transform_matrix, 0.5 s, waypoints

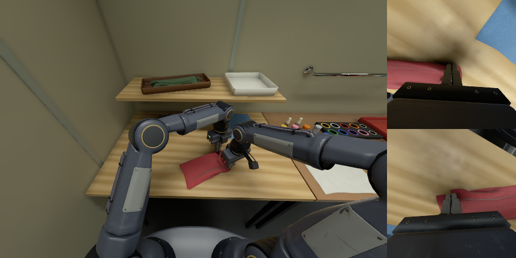R 386 -169 24, 5 5 -100, -43 90 3, 2. L 482 -126 25, -7 -2 -100, 43 -90 -2, 2. Base. Head 0 42. Camera 56 -1 549, 74 0 -67, 0 -100 0
right matrix: -0.902 -0.428 0.050 0.386 -0.426 0.903 0.052 -0.169 -0.067 0.026 -0.997 0.024; gripper: 0.002
left matrix: 0.899 0.431 -0.074 0.482 0.431 -0.902 -0.016 -0.126 -0.073 -0.018 -0.997 0.025; gripper: 0.002
base: 0.000 0.000 0.000
head: -0.001 0.735

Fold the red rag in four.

right matrix: -0.902 -0.429 0.052 0.384 -0.426 0.903 0.053 -0.167 -0.069 0.025 -0.997 0.016; gripper: 0.004
left matrix: 0.899 0.432 -0.073 0.482 0.432 -0.902 -0.017 -0.125 -0.073 -0.016 -0.997 0.019; gripper: 0.004
head: -0.001 0.736
